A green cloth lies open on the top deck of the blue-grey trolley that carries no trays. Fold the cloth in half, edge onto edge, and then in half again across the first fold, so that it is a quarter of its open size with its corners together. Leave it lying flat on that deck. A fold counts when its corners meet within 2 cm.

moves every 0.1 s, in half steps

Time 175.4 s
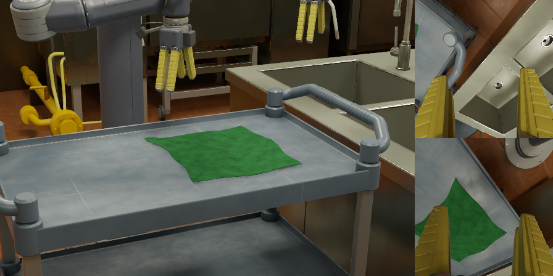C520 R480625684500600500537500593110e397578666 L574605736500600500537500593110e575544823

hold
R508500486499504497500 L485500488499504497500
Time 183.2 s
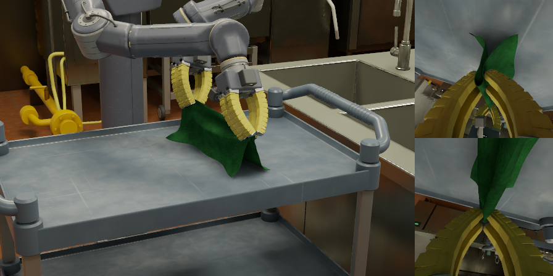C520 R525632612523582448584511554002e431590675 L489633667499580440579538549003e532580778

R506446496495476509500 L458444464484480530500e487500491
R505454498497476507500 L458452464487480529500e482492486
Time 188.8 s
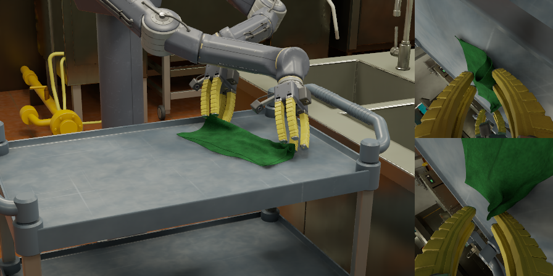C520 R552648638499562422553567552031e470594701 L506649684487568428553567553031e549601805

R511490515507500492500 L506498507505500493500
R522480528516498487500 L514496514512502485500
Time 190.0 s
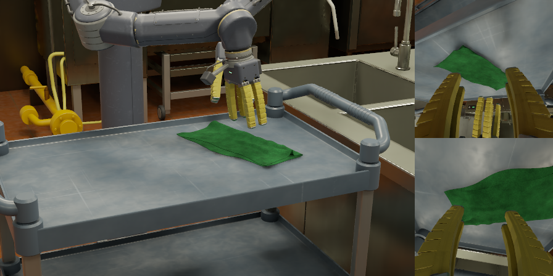C520 R523637648513599500452506588071e433584673 L519637692500585447600504507081e557562796

R433520502504446529500 L524488492497532486500
R449526498497458518500 L523496490496524494500
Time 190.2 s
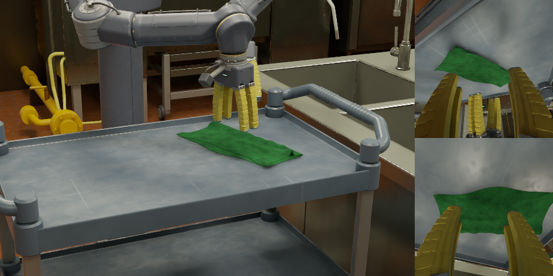C520 R517639648505600502440501580078e432583673 L521636691498584446600501498084e558560796

R468524499494472510500 L516500491496514499500
R485512499496486505500 L506500496498506499500
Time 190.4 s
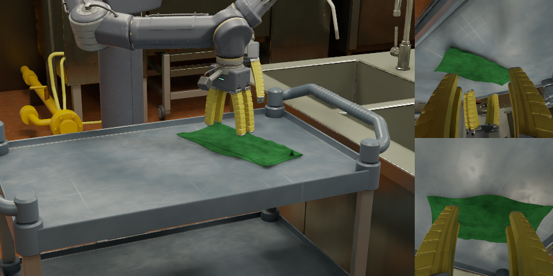C520 R513642648500600500430501571084e430585672 L523636690495584445600500491084e559560797

L501500498
R500500500
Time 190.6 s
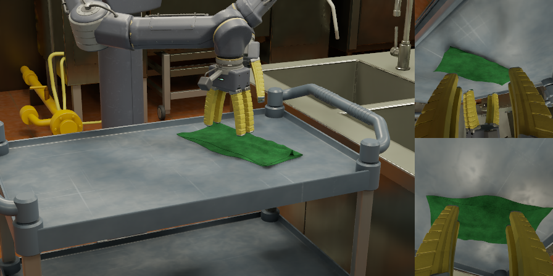C520 R513642648500600500429500571084e430585672 L523636690495584445600500491084e559560797

hold
hold
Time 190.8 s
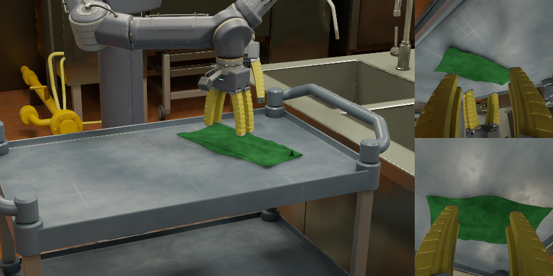C520 R513642648500600500429500571084e430585672 L523636690495584445600500491084e559560797

hold
R499524513
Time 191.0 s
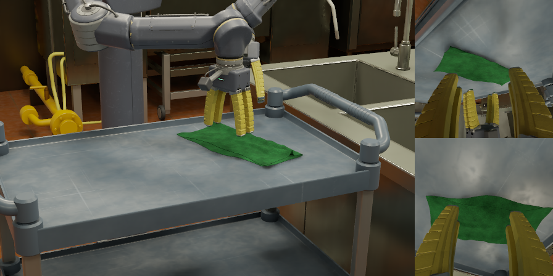C520 R513642648500600500429500571084e430585672 L523636690495584445600500491084e559560797

R500548523
R501562520
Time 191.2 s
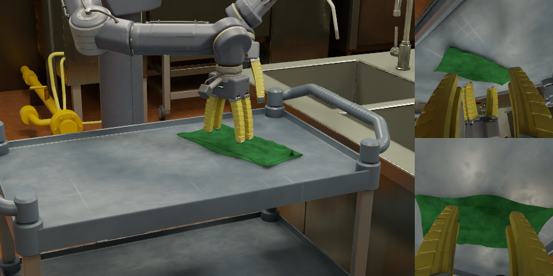C520 R513647651500600500429500571084e430588673 L523636690495584445600500491084e559560797

R500558511
R500542506
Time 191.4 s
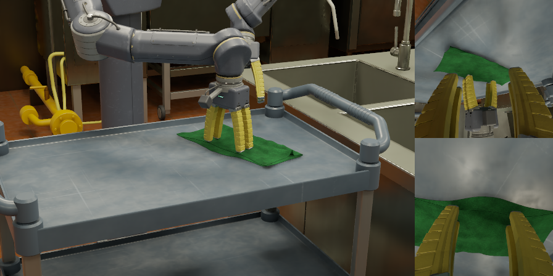C520 R513655652500600500429500571084e430591675 L523636690495584445600500491084e558560797

R501524503500498500500
R506510502500484500500
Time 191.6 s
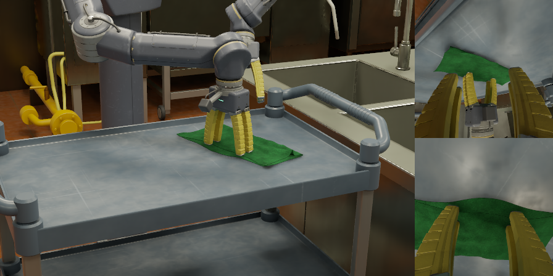C520 R513656652500600500429500570084e431592676 L523636690495584445600500491084e559560797

R510506506500468500500 L500500500
R514506508500456500500
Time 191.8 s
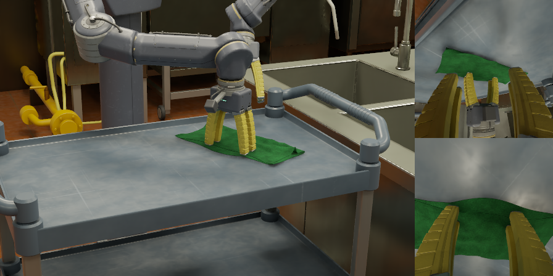C520 R515656653500600500421500562084e432593676 L523636690495584445600500491084e558560797

R517506511500448500500
R520506514500444500500
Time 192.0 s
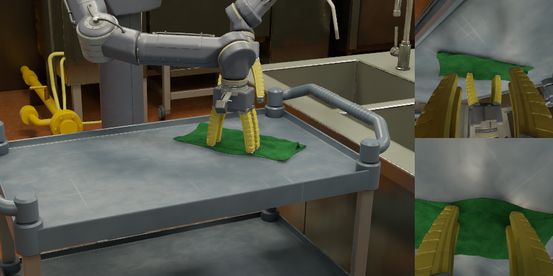C520 R517656654500600501409500541084e433593677 L523636690495584445600500491084e558560797

R520506514497446501500
R520506514497452501500
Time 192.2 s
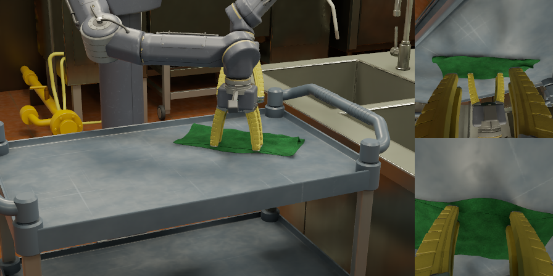C520 R519656656500600500403500523084e436593678 L523636690495584445600500491084e559560797

R517506513500462500500
R507506509500478500500
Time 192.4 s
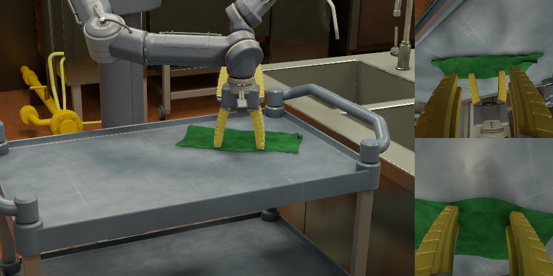C520 R521656657500600500401500511084e437594679 L523636690495584445600500491084e559560797

R502506505
hold
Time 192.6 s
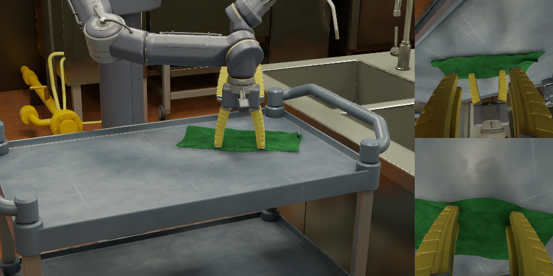C520 R521656657500600500400500509084e438594679 L523636690495584445600500491084e559560797

R500506500500498500500
hold
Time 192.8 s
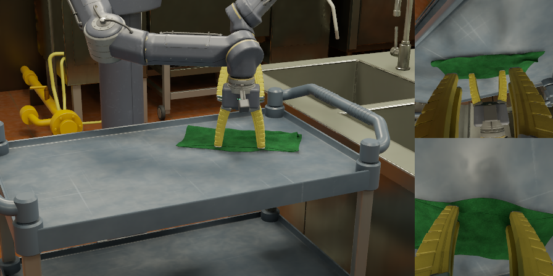C520 R521656657500600500400500509084e438594679 L523636690495584445600500491084e559560797

hold
L501518481
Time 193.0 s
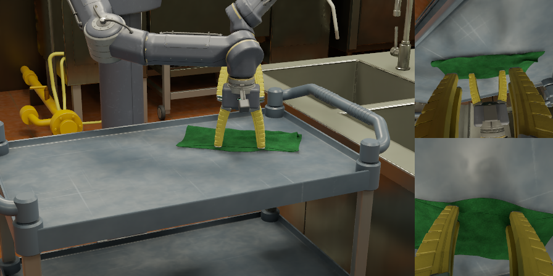C520 R521656657500600500400500509084e438594679 L523636689495584445600500491084e559560797

L502536460502502501500
L500548449
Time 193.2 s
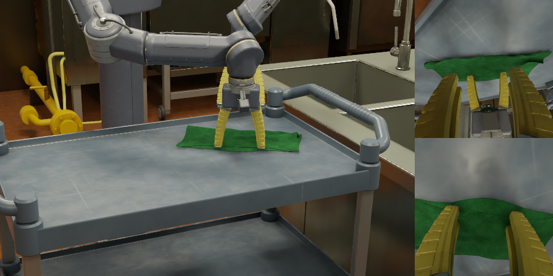C520 R521656657500600500400500509084e438594679 L523641684494584446599500490084e555563794

L501552447
L499556452498500499500
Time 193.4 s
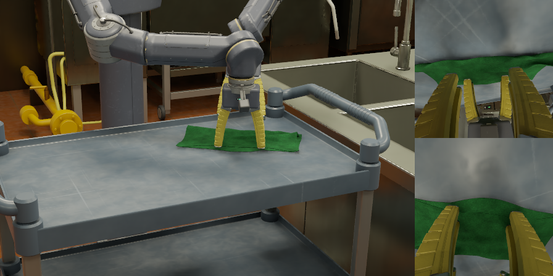C520 R521656657500600500400500509084e438594679 L523647678494584446599500490084e550568789

L499550463
R499508502 L501536481
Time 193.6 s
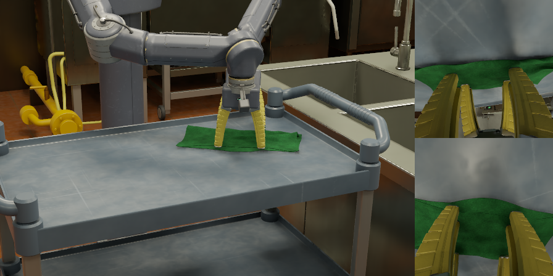C520 R521656657500600500400500509084e438594679 L523652675494584446599500490084e546572786

R499508502500500500490 L502522494500500500486
R499508502500500500490
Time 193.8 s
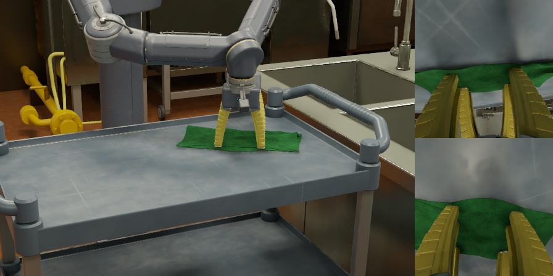C520 R521656657500600500400500509084e438594679 L523654675494584446599500490084e544574786

R499506502500500500490
R499506502500500500490 L500502500
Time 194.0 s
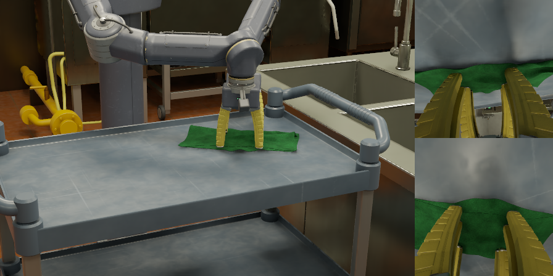C520 R521656657500600500400500509075e438594679 L523654675494584446599500490071e544574786

R500508500498500499495
R500508500498500499490 L500502500500500500490
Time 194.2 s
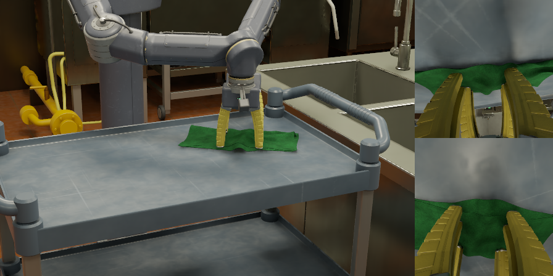C520 R521656657500600500400500509071e438594679 L523654675494584446599500490069e544574786

R500508500500500500490 L500502500500500500490
R500508500500500500490 L500502500500500500492
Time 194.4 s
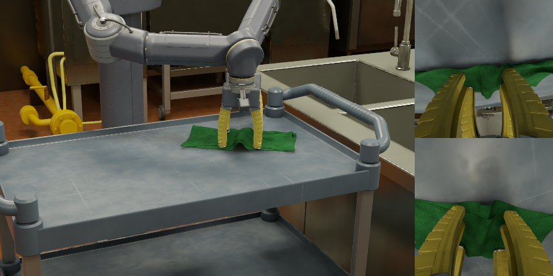C520 R521656657500600500400500509064e438594679 L523654675494584446599500490060e544574786

hold
hold
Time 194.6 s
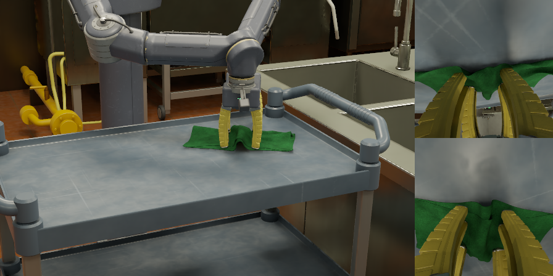C520 R521656657500600500400500509058e438594679 L523654675494584446599500490058e544574786

hold
R499508502500500500490 L500502500500500500490
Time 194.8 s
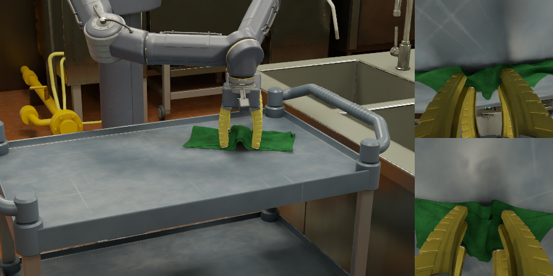C520 R521656657500600500400500509056e438594679 L523654675494584446599500490056e544574786

R499508502500500500490 L500502500500500500490
R498508499500500500490 L501504498500500500491
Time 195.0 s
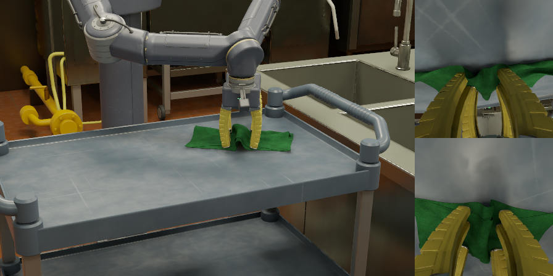C520 R521656657500600500400500509047e438594679 L523654675494584446599500490046e544574786

R498508499
hold
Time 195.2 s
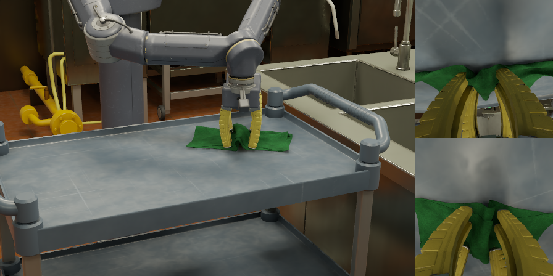C520 R521656657500600500400500509042e438594679 L523654675494584446599500490043e544574786

hold
R499508502500500500490 L500502500500500500490
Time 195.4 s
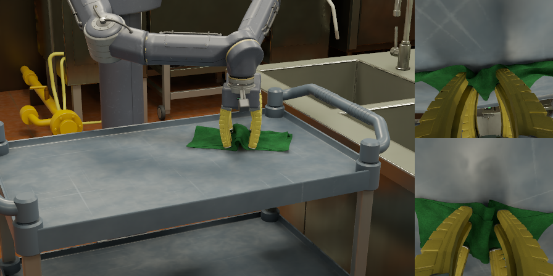C520 R521656657500600500400500509042e438594679 L523654675494584446599500490043e544574786

R500510500500500500490 L500504500500500500490
R500510500500500500490 L500506500500500500490
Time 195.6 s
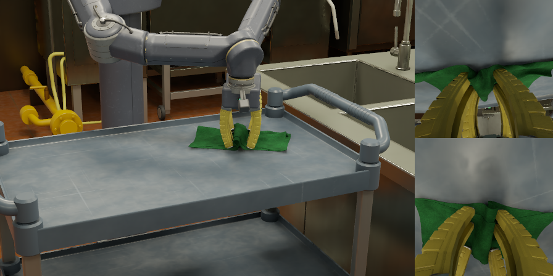C520 R521656657500600500400500509031e438594679 L523654675494584446599500490033e544574786

R498510499499500502490 L500506500500500500490
R497510501499498502490 L500506500500500500490
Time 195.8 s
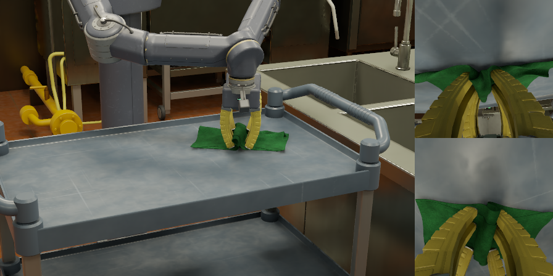C520 R521656657500600500400500509023e438594679 L523654675494584446599500490024e544574786

R499512502500498500490 L500508500500500500490
R500512500500500500490 L501510498500500500490
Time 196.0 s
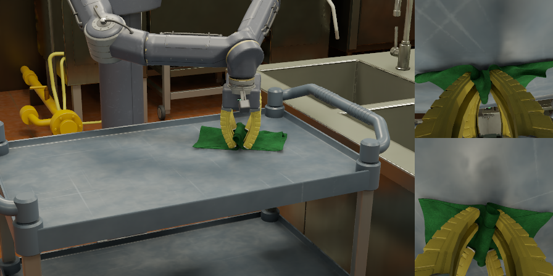C520 R521657657500600500400500508014e438594679 L523654675494584446599500490015e544574786

R498510499500500500491 L500510500500500500491
R498510499500500500494 L500508500500500500494
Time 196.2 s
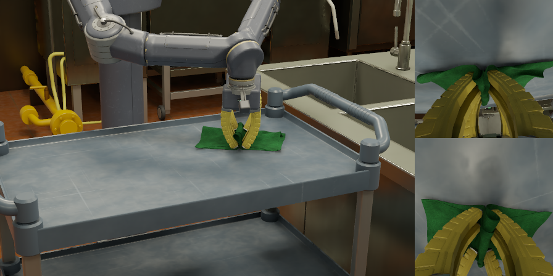C520 R521657657500600500400500508005e438594679 L523654675494584446599500490007e544574785

hold
hold
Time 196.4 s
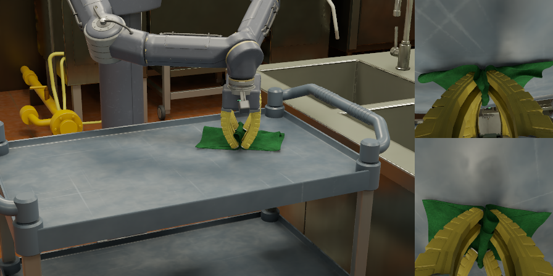C520 R521657657500600500400500508003e438594679 L523654675494584446599500490005e544574785

hold
hold
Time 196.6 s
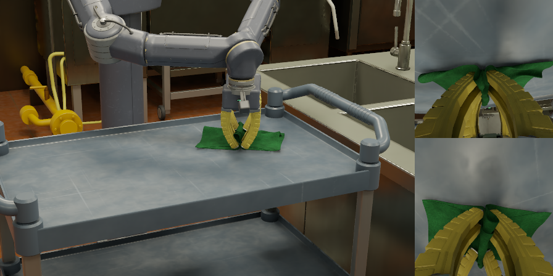C520 R521657657500600500400500508003e438594679 L523654675494584446599500490005e544574785

hold
hold
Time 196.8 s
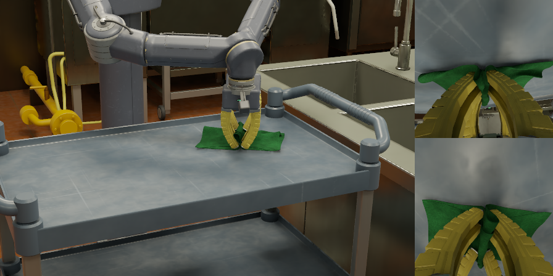C520 R521657657500600500400500508003e438594679 L523654675494584446599500490005e544574785

hold
hold
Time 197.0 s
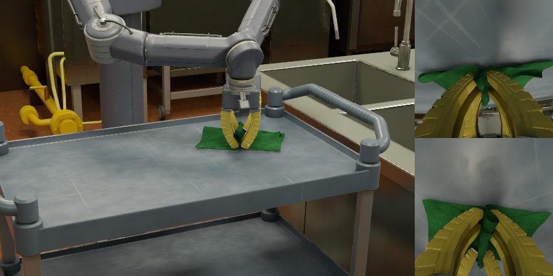C520 R521657657500600500400500508003e438594679 L523654675494584446599500490005e544574785

hold
hold
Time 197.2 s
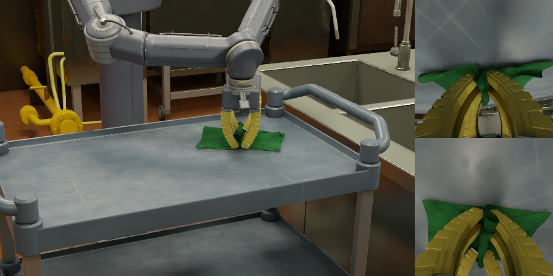C520 R521657657500600500400500508003e438594679 L523654675494584446599500490005e544574785

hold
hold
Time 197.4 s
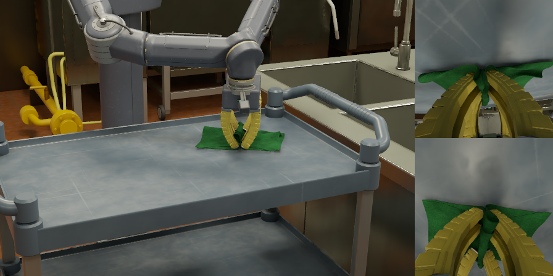C520 R521657657501600500400500508003e438594679 L523654675494584446599500490005e544574785

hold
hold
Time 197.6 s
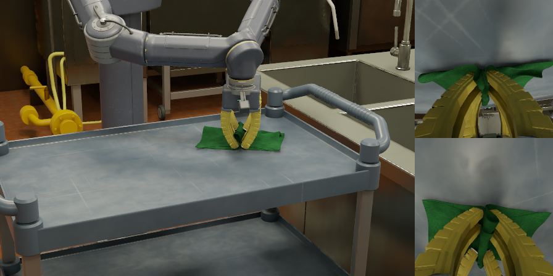C520 R521657657500600500400500508003e438594679 L523654675494584446599500490005e544574785

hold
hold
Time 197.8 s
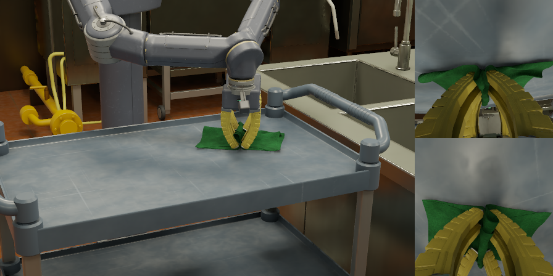C520 R521657657501600500400500508003e438594679 L523654675494584446599500490005e544574785

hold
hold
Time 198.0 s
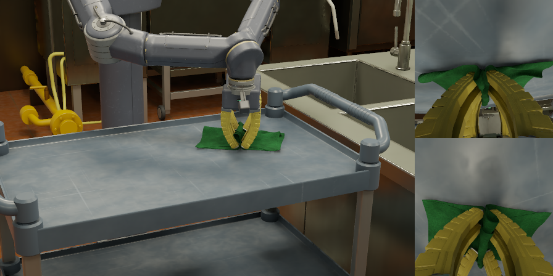C520 R521657657501600500400500508003e438594679 L523654675494584446599500490005e544574785

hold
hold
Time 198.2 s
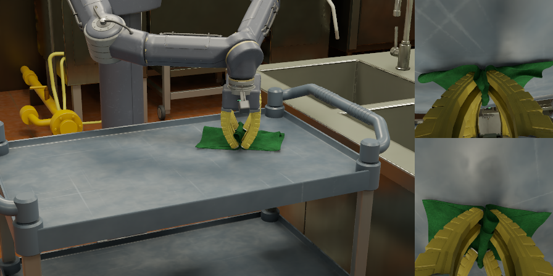C520 R521657657501600500400500508003e438594679 L523654675494584446599500490005e544574785

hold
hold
